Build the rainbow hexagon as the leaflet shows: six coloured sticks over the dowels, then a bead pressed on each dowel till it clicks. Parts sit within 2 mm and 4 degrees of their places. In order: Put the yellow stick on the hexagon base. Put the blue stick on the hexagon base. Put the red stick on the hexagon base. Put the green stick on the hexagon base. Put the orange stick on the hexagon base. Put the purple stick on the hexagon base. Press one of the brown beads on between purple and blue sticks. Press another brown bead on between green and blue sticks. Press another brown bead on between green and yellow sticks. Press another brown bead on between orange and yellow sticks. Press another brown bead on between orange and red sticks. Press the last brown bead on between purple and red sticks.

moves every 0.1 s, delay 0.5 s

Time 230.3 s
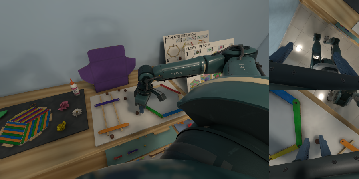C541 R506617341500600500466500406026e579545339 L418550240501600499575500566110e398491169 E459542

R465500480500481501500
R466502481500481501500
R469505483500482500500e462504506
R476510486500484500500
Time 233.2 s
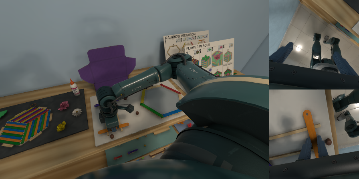C541 R474625322500600500532500405017e543555349 L418550240501600499575500566110e398491168 E459542

R530497544
R530500545
R531501545
R531501545500499500500
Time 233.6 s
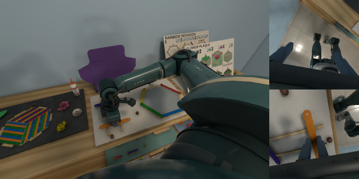C541 R476619326499600500532500405017e548552349 L418550240501600500575500566110e398491169 E459542

R531500545
R530500545e517493493
R530500545e514493494
R530500545e511494495
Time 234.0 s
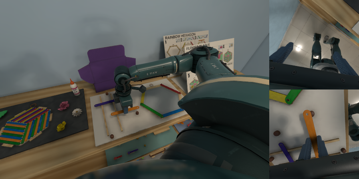C541 R488617344499600500533500406017e562548346 L418550240501600500575500566110e398491168 E459542

R531500545500499500500
R531500545
R531500545
R529501544
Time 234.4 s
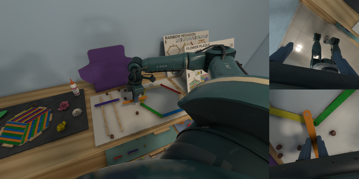C541 R503617365499600500534500406017e573545342 L418550240501600500575500566110e398491168 E459542

R528502542
R524506536501499500500
R518509527
R511509516
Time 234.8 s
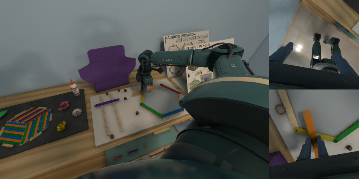C541 R514617381499600499535500406017e575544341 L418550240501600500575500566110e398491168 E459542

R504505508
R501501502
hold
hold
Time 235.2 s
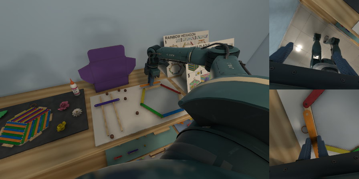C541 R526619400499600499535500406017e572546343 L418550240501600500575500566110e398491168 E459542

hold
R500501499
R501501497
R502502495
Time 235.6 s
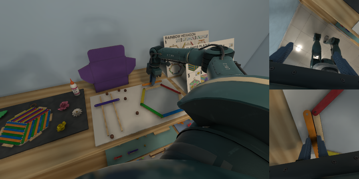C541 R528621403500600500535500406017e571546343 L418550240501600500575500566110e398491168 E459542

R502502494
R501502494
R502502495
R502502495
R502502494
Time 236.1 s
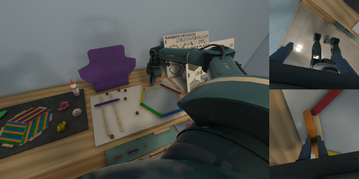C541 R529621402500600500535500406017e572546343 L418550240501600499575500566110e398491168 E459542

R501503495
R501504498
R500504500
R500505501
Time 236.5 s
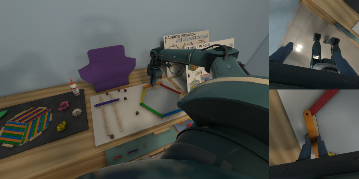C541 R529622400500600500535500406017e574546342 L418550240501600499575500566110e398491169 E459542

R500506500
R500506500
R500504500
R500502500
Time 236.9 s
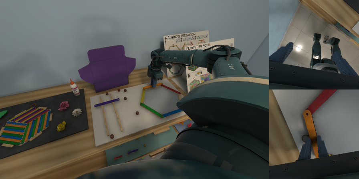C541 R530623398500600500535500406017e575546341 L418550240501600499575500566110e398491169 E459542

hold
hold
R500501500500500500510
R500501500500500500509
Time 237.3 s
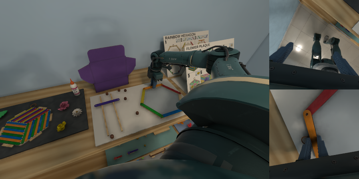C541 R530625398500600500535500406017e574547342 L418550240501600499575500566110e398491169 E459542

hold
hold
R500498500
R500493500
R498487499
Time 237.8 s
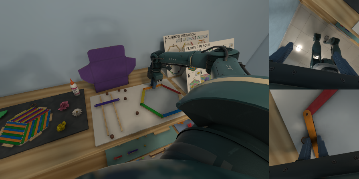C541 R530625398500600500535500406026e574547342 L418550240501600500575500566110e398491169 E459542

R490483495
R480482491
R468487485
R457492479
R451497476e481499509
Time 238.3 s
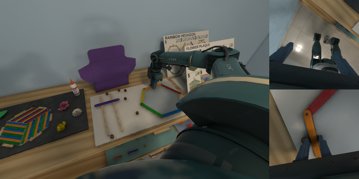C541 R530624398500600500535500406026e575546341 L418550240501600499575500566110e398491168 E459542

R449499475
R448500475499499500500
R447500474
R447500475
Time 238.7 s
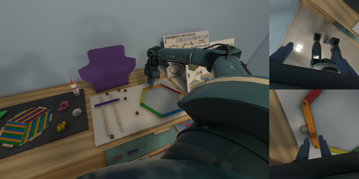C541 R522618395500600500535501406026e574545342 L418550240501600499575500566110e398491169 E459542

R448499475
R447499475
R448500475
R450503476500499500500
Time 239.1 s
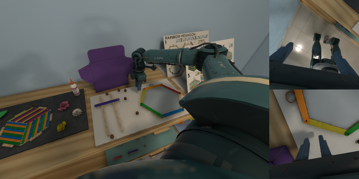C541 R499617383500600500536500407026e561547347 L418550240501600499575500566110e398491169 E459542

R454505478e458502501
R465510483
R476512488
R488510493
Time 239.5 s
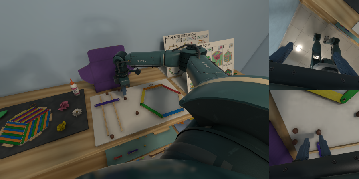C541 R477617373500600500536500407026e545549350 L418550240501600499575500566110e398491169 E459542

hold
hold
hold
hold
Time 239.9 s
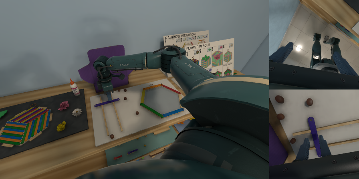C541 R460620364500600499537500407026e531551349 L418550240501600499575500566110e398491169 E459542

R501504501
R501508501
R501510500
R500509500
R500507500
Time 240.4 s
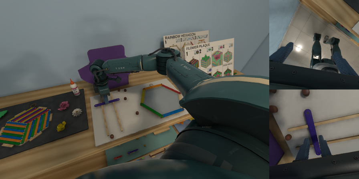C541 R458621363500600500537500407026e530551349 L418550240501600499575500566110e398491168 E459542

hold
hold
R500500500501500500486
hold
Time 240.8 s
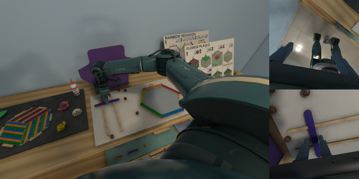C541 R458624363500600500537500407026e530552349 L418550240501600499575500566110e398491168 E459542

hold
hold
R500499500
R500493500500500500494
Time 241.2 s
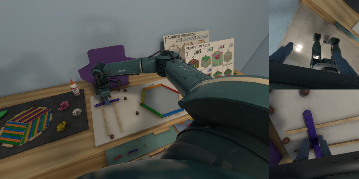C541 R458626363500600500537500407026e530553349 L418550240501600500575500566110e398491168 E459542

R501487500
R509483500500496500500
R521482500499492500500
R536485501499488500500
R547491502500486499500
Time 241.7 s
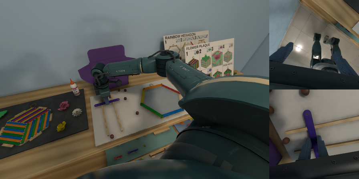C541 R458626363500600500537500407017e530553349 L418550240501600499575500566110e398491168 E459542

R555497502500485499500
R558499502499485500500
R559501502499485500500
R560501502500484500500
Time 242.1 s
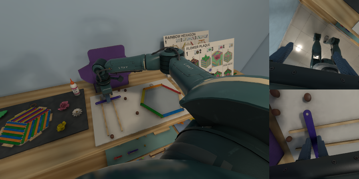C541 R462619363500600500542500409017e535550350 L418550240501600499575500566110e398491168 E459542

R559501502500485499500
R558500502500485499500
R558500502499485500500
R559500503499485500500
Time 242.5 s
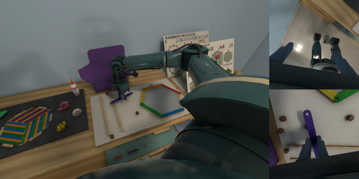C541 R483617364500600500560500420017e556547348 L418550240501600500575500566110e398491168 E459542

R559500503500485500500
R558501502500485500500
R559501502500485500500
R558500502500485500500
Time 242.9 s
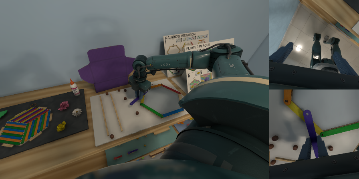C541 R508617365500600500576500435017e577544340 L418550240501600500575500566110e398491168 E459542

R556502503500484499500
R552504503500485499500e519493474
R542508502500487500500e513496480
R529509501500489500500e507499489
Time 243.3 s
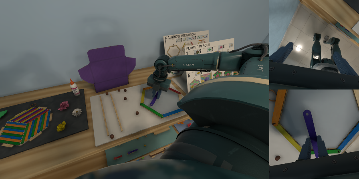C541 R536617366499600500590500456017e597538324 L418550240501600500575500566110e398491168 E459542

R515507500
hold
hold
hold
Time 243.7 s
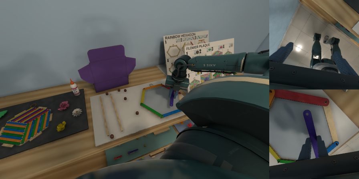C541 R558618367500600500597500476017e605535314 L418550240501600500575500566110e398491168 E459542

R501500500500499500500
R503501500
R505502499
R506502499
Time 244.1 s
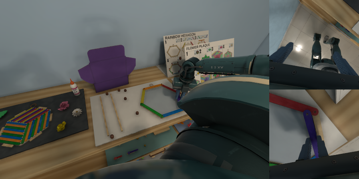C541 R564620368500600500599500483017e605535313 L418550240501600500575500566110e398491168 E459542

R506501499
R506501499
R506502499
R506502499
R504502499
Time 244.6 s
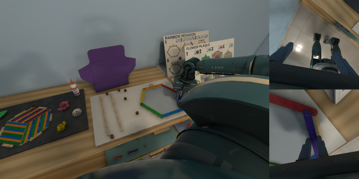C541 R565621367500600500599500484017e606535312 L418550240501600499575500566110e398491168 E459542

R502503499
R500504500
R500505500
R500506500
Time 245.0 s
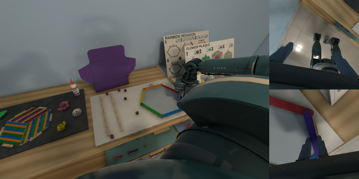C541 R567621367500600500599500484017e606534311 L418550240501600499575500566110e398491169 E459542

R500506500
R500505500
hold
hold
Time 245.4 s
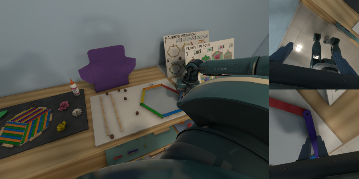C541 R568623367500600500599500484017e606534311 L418550240501600500575500566110e398491168 E459542

hold
R500500500500500501510
R500500500500500501509
hold
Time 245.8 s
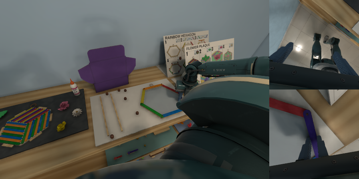C541 R568625367500600500599500484017e606534312 L418550240501600499575500566110e398491168 E459542

hold
R500497501
R500491501
R496486499
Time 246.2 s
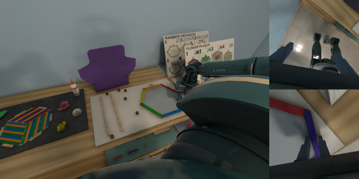C541 R569625367500600500599500484026e606534312 L418550240501600500575500566110e398491168 E459542

R489483496
R478484492
R467489489
R459494486500499499500
R454498485
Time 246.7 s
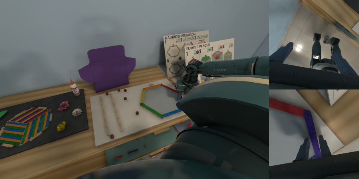C541 R569623367500600500599500484026e606534311 L418550240501600499575500566110e398491168 E459542

R452499484500500500500
R452500484
R453500484
R452500484
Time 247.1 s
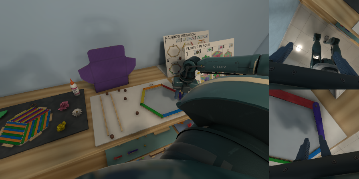C541 R560617364500600500599500484026e606534311 L418550240501600499575500566110e398491169 E459542

R452500484
R452500484
R453501484e469510528
R454502485e464509527
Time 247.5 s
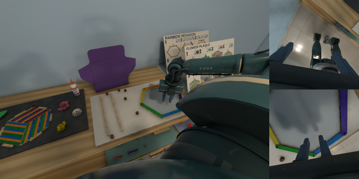C541 R538617357500600500599500484026e599537322 L418550240501600499575500566110e398491169 E459542

R461506488
R471512490
R481512494
R492507497
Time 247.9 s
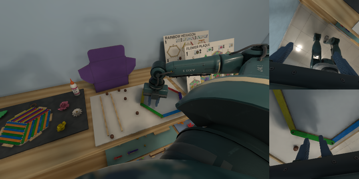C541 R518617350500600500599500484026e587542334 L418550240501600499575500566110e398491169 E459542

R498502499
hold
hold
R500502500
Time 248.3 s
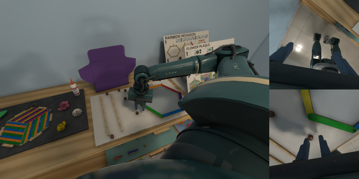C541 R504620345500600500599500484026e575546341 L418550240501600499575500566110e398491168 E459542

R500505500
R500509500
R500511500
R500508500
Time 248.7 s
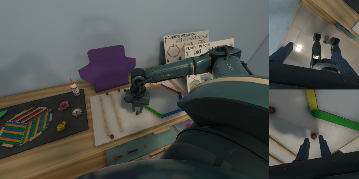C541 R502621345499600500599501484026e575546341 L418550240501600500575500566110e398491168 E459542

R500504500
hold
R500501500
R500500500500500500474
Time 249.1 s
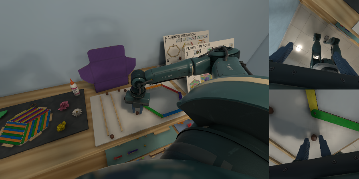C541 R502624345499600500599501484026e575547341 L418550240501600500575500566110e398491168 E459542

hold
hold
hold
R500499500
R500494500
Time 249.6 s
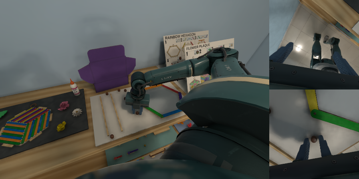C541 R502626345499600500599501484026e574547342 L418550240501600500575500566110e398491168 E459542

R501487501
R509482502500499500500
R519480502
R533485504500498499500
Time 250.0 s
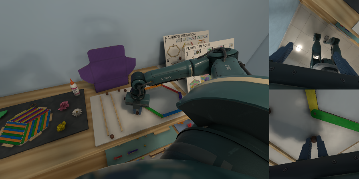C541 R502625345499600500599501484016e574547342 L418550240501600500575500566110e398491168 E459542

R543490506
R550496506500498500500
R553499507500498500500
R555500507500498500500
